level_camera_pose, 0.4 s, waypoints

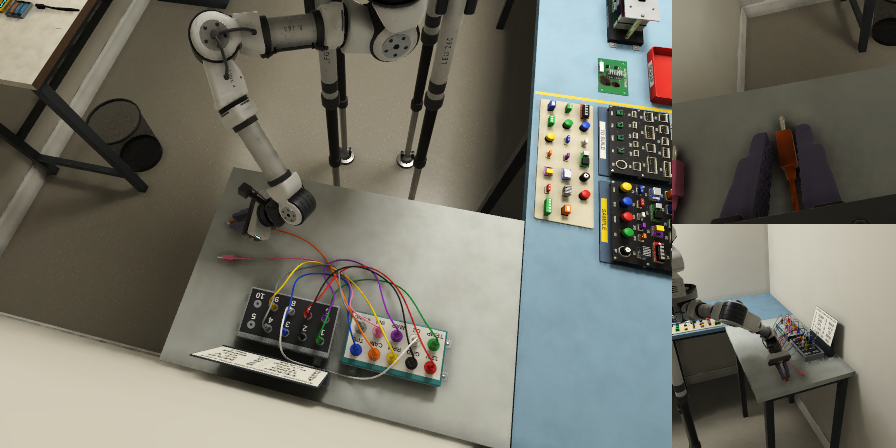R -300 927 415, -78 61 13, 16 1 99, 19. Base. Camera 952, -5 92 40, 100 5 0
R425732354422561513516501599019 B500500500

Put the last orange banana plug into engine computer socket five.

R424735354422561512516501599019
